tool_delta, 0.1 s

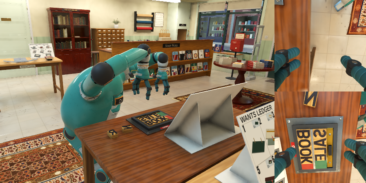R 32 349 1048, -1 100 1, -58 -2 81, 83, tips 0 -51 145, 12 49 146, -12 50 147. L 178 433 1377, 0 100 -1, -58 1 82, 70, tips 0 44 146, 12 -43 146, -12 -43 146. Base. Camera 529, 1 30 95, 100 -2 0

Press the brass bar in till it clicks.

done
